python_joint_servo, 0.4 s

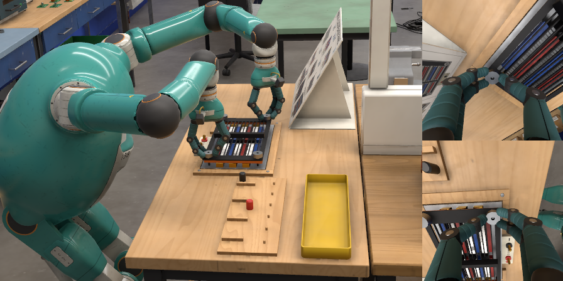R joints 112 75 -64 129 -75 93 86, 391 -166 50, -1 0 -100, -100 8 1, 14, tips 0 -17 145, 12 15 146, -12 13 146. L joints 126 54 -83 91 -76 89 -83, 538 93 50, 0 1 -100, -85 -53 0, 15, tips 0 18 145, 12 -14 146, -12 -13 146. Torso joints 364. Base. Camera 575 -1830 779, -10 92 -39, 100 8 -6
right.servo_j([1.963, 1.306, -1.120, 2.260, -1.311, 1.628, 1.502])
right.gripper.move(0.014)
right.move_thumb(0.000, -0.017, 0.145)
right.move_index(0.012, 0.015, 0.146)
right.move_middle(-0.012, 0.013, 0.146)
left.servo_j([2.200, 0.946, -1.452, 1.597, -1.323, 1.545, -1.456])
left.gripper.move(0.015)
left.move_thumb(0.000, 0.018, 0.145)
left.move_index(0.012, -0.014, 0.146)
left.move_middle(-0.012, -0.013, 0.146)
torso.move(0.364)
base.move(0.000, 0.000, 0.000)

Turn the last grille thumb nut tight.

right.servo_j([1.967, 1.307, -1.122, 2.260, -1.309, 1.627, 1.570])
right.gripper.move(0.000)
right.move_thumb(0.000, 0.015, 0.126)
right.move_index(0.012, -0.011, 0.134)
right.move_middle(-0.012, -0.011, 0.134)
left.servo_j([2.195, 0.946, -1.444, 1.598, -1.328, 1.549, -1.526])
left.gripper.move(0.000)
left.move_thumb(0.000, -0.011, 0.129)
left.move_index(0.012, 0.008, 0.136)
left.move_middle(-0.012, 0.007, 0.136)
